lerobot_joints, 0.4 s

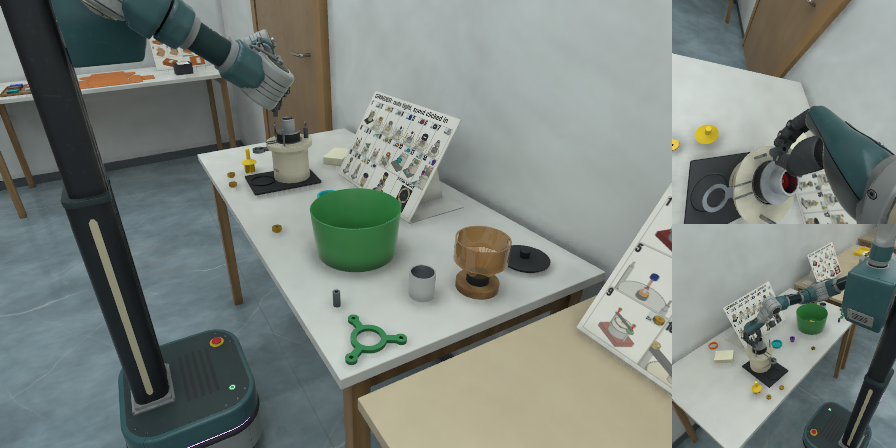R joints 52 -2 -75 85 33 -68 29, 468 260 982, 0 -2 -100, 63 78 -2, 7, tips 15 35 124, 24 55 125, 6 58 126, -10 43 56, -22 42 51. Torso joints 844. Base. Camera 36 -1141 1333, 36 80 -48, 90 -43 -4
{"j1.pos": 52.2, "j2.pos": -2.0, "j3.pos": -75.3, "j4.pos": 84.6, "j5.pos": 32.8, "j6.pos": -67.6, "j7.pos": 29.1, "grip.pos": 7, "thumb_x.pos": 15.2, "thumb_y.pos": 34.7, "thumb_z.pos": 124.4, "index_x.pos": 23.6, "index_y.pos": 54.8, "index_z.pos": 125.1, "middle_x.pos": 6.0, "middle_y.pos": 58.4, "middle_z.pos": 125.6, "ring_x.pos": -10.0, "ring_y.pos": 43.4, "ring_z.pos": 55.8, "little_x.pos": -21.6, "little_y.pos": 41.7, "little_z.pos": 50.9, "t1.pos": 843.9, "forward.pos": 0.0, "left.pos": 0.0, "turn_left.pos": 0.0}

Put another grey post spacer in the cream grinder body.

{"j1.pos": 53.0, "j2.pos": -1.6, "j3.pos": -79.7, "j4.pos": 86.7, "j5.pos": 29.0, "j6.pos": -67.2, "j7.pos": 33.5, "grip.pos": 0, "thumb_x.pos": 15.4, "thumb_y.pos": 45.3, "thumb_z.pos": 121.3, "index_x.pos": 22.6, "index_y.pos": 50.3, "index_z.pos": 124.3, "middle_x.pos": 5.4, "middle_y.pos": 51.6, "middle_z.pos": 122.7, "ring_x.pos": -10.7, "ring_y.pos": 43.5, "ring_z.pos": 55.6, "little_x.pos": -20.8, "little_y.pos": 41.1, "little_z.pos": 51.1, "t1.pos": 843.6, "forward.pos": 0.1, "left.pos": 0.0, "turn_left.pos": 0.0}
